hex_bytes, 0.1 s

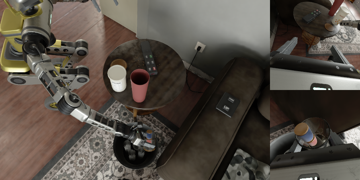R 88 1028 194, 82 54 -18, 21 -59 -78, 76. L -157 685 889, 47 53 -70, -79 -11 -60, 110. Camera 1430, 0 89 45, 100 0 0

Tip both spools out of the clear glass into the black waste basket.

7F580B8057EC80171E5D8800800800800800800000
